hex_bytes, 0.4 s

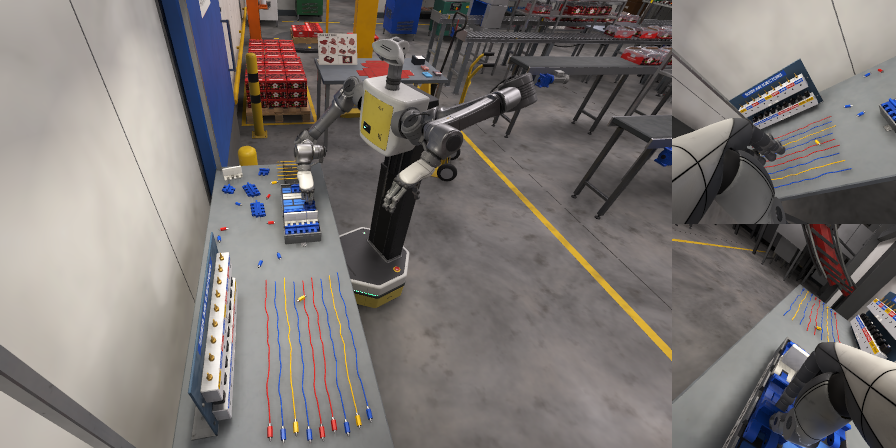R -73 983 1219, 2 100 -2, 16 -3 -99, 0, tips 17 41 134, 18 59 135, 7 49 68, -11 47 60. L 253 663 850, 0 100 0, 86 0 51, 104, tips 9 10 133, 25 -112 135, 6 -113 135, -11 -113 131. Base. Camera 1066, 4 68 74, 100 -5 0

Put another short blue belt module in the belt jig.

8047F683A800800800FFF7DA7838327E686B833800800800800800800800800800800800800000800800800800800800800800800800800800800800800
